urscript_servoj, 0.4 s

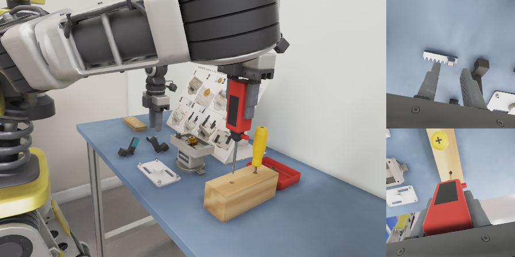R joints 113 59 -99 108 -76 95 -138, 416 -264 1101, 2 1 -100, 12 -99 0, 42. L joints 99 40 -117 111 89 -68 75, 402 160 920, 0 0 -100, 11 -99 0, 32. Torso joints 455. Base. Camera 46 -682 1256, 49 80 -35, 86 -50 6
servoj([1.9739, 1.0269, -1.7329, 1.8794, -1.3274, 1.6657, -2.4136]) # right
rq_move(158) # right
servoj([1.7350, 0.7041, -2.0481, 1.9304, 1.5606, -1.1799, 1.3060]) # left
rq_move(180) # left
set_torso([0.455])
set_base([0.000, 0.000, 0.0000])

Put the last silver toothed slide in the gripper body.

servoj([1.9742, 1.0272, -1.7326, 1.8809, -1.3274, 1.6658, -2.4126]) # right
rq_move(181) # right
servoj([1.6633, 0.6730, -2.0959, 1.8891, 1.4907, -1.1047, 1.3237]) # left
set_torso([0.456])
